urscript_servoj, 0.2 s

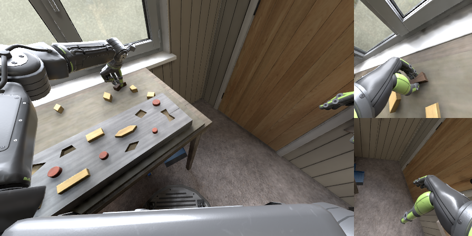R joints 114 113 -75 126 -90 91 -159, 279 -471 160, 1 0 -100, 99 -16 1, 96, tips 15 -12 123, 21 106 124, 4 106 125, -13 107 122, -28 104 102. L joints 106 22 -123 56 80 -78 96, 662 294 38, 0 0 -100, -48 -87 0, 13, tips 15 -29 125, 24 -57 126, 6 -58 126, -10 -40 65, -21 -39 59. Torso joints 242. Base. Head -2 51. Camera 97 -5 425, 63 -2 -78, -4 -100 0
servoj([1.9977, 1.9755, -1.3130, 2.2054, -1.5627, 1.5852, -2.7686]) # right
rq_move(0) # right
set_thumb([0.015, -0.012, 0.123]) # right
set_index([0.021, 0.106, 0.124]) # right
set_middle([0.004, 0.106, 0.125]) # right
set_ring([-0.013, 0.107, 0.122]) # right
set_little([-0.028, 0.104, 0.102]) # right
servoj([1.8430, 0.3859, -2.1490, 0.9743, 1.3970, -1.3591, 1.6712]) # left
rq_move(220) # left
set_thumb([0.015, -0.029, 0.125]) # left
set_index([0.024, -0.057, 0.126]) # left
set_middle([0.006, -0.058, 0.126]) # left
set_ring([-0.010, -0.040, 0.065]) # left
set_little([-0.021, -0.039, 0.059]) # left
set_torso([0.242])
set_base([0.000, 0.000, 0.0000])
set_head([-0.0406, 0.8931])

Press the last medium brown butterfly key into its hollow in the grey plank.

servoj([1.8522, 0.3889, -2.1450, 0.9784, 1.3983, -1.3674, 1.6664]) # left
rq_move(255) # left
set_thumb([0.018, -0.057, 0.114]) # left
set_index([0.021, -0.046, 0.121]) # left
set_middle([0.005, -0.047, 0.120]) # left
set_ring([-0.010, -0.040, 0.063]) # left
set_little([-0.020, -0.039, 0.056]) # left
set_base([0.000, 0.000, 0.0001])
